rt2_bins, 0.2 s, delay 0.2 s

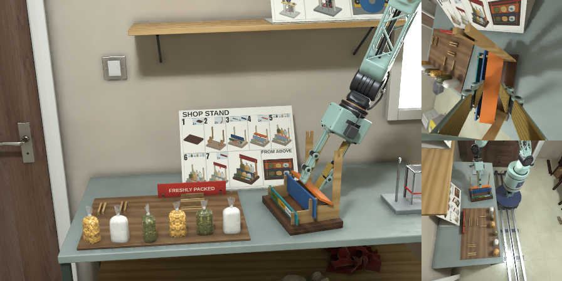R 112 -628 114, 47 -13 -87, -86 18 -49, 47. Base. Camera 1064 609 743, -41 -86 -31, -90 44 -3

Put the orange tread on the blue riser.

0 130 127 123 129 128 128 193 128 128 128
